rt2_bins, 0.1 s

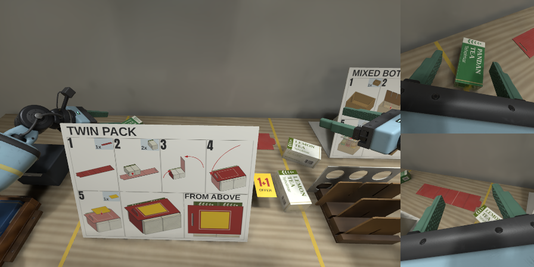R 504 -334 236, 82 44 -37, 48 -88 0, 79. L 659 324 91, 62 -57 -53, -68 -74 1, 79. Base. Head 0 46. Camera 167 0 528, 70 0 -72, 0 -100 0

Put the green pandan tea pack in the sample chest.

0 128 128 128 128 128 128 72 130 121 126 128 128 128 72 128 128 128 128 128
